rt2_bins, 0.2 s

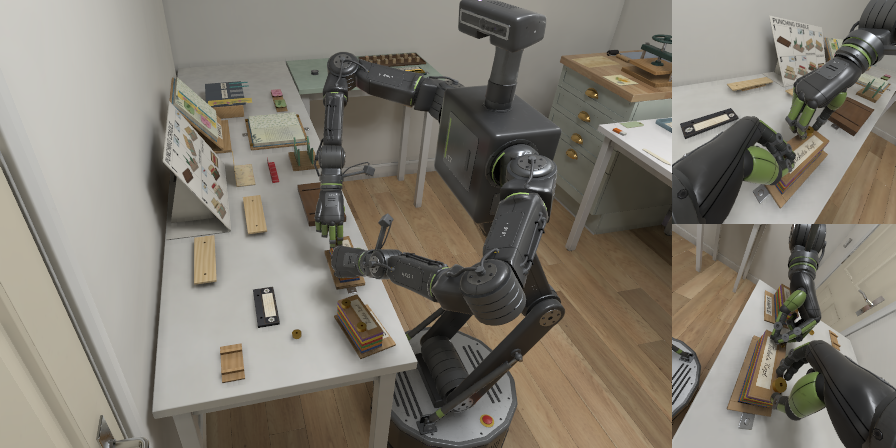R 400 -47 81, 0 -1 -100, 23 97 -1, 26, tips 15 26 124, 24 67 125, 6 67 125, -10 40 66, -22 39 59. L 379 40 78, -28 -65 -71, -91 41 -2, 0, tips 16 -41 124, 24 -51 125, 6 -46 120, -10 -41 61, -22 -40 55. Base. Camera 636 999 927, -18 -78 -60, -98 21 1

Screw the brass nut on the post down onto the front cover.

0 127 129 128 129 130 164 185 128 128 128 128 128 128 128 128 128 128 128 128 128 128 128 128 128 128 128 128 128 255 128 128 128 128 128 128 128 128 128 128 128 128 128 128 128 128 128 128
